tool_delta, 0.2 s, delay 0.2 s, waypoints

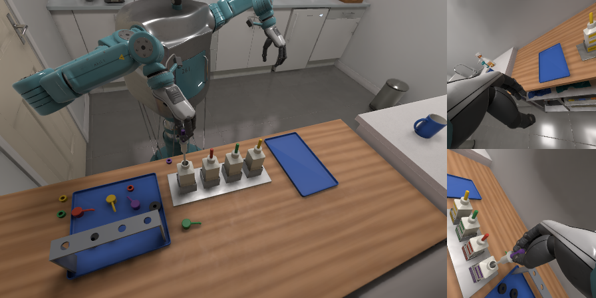R -73 423 424, -2 100 -3, 71 -1 -71, 2, tips 15 37 124, 24 54 125, 7 55 125. L 258 432 932, 0 100 0, -82 0 58, 46, tips 15 -16 124, 23 -77 125, 6 -77 126. Base. Camera 710, 7 75 66, 100 -10 0

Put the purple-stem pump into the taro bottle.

R502500550500500500498t499508497i499497499m500496498 L501500500500500501499t500500500i501500500m500500500 B500500500
